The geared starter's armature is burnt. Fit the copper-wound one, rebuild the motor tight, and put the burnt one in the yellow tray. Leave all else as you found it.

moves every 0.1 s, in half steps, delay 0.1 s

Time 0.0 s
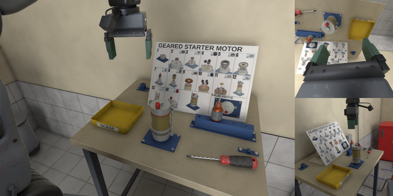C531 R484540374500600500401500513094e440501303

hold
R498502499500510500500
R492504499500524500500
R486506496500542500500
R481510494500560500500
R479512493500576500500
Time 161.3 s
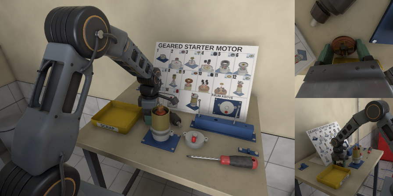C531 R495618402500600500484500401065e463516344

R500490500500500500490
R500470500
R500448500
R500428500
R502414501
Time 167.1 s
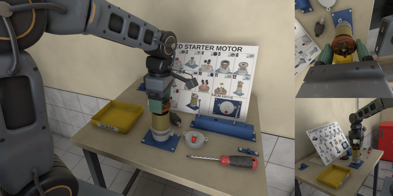C531 R504582371499600500458500409065e450502313

R500518500
R500518500
R500514500
R500508500
hold
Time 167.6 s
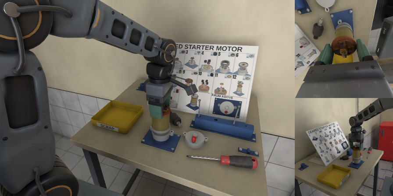C531 R504586371500600500458500409065e451502314

hold
R500504500500500500519
hold
hold
hold
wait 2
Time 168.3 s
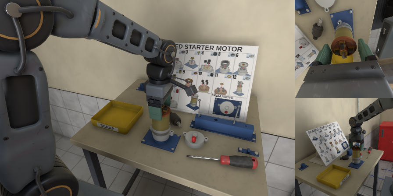C531 R504586371499600500458500409083e451502314

hold
hold
R500488500
R500468500
R505446498
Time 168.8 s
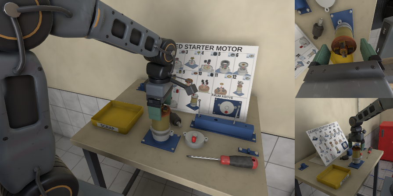C531 R504583371499600500458500409084e450502313

R516428498
R539448495
R567498491
R587540489
R590556488
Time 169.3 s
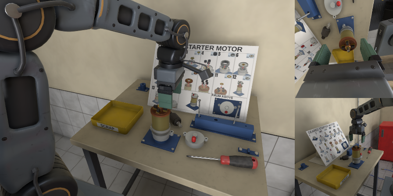C531 R517577369499600500458500409084e456503316

R581566489
R569578490
R551586493
R529588497
R513576499
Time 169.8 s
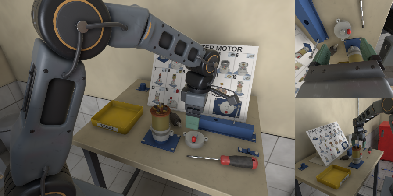C531 R533597367499600500458500409084e471510324

R504556500
R500532500
hold
R498502499
hold
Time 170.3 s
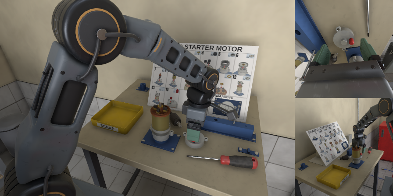C531 R534605367500600500458500409084e474512325

hold
hold
R500516500
R500532500
R499540502499498502500
R497540501
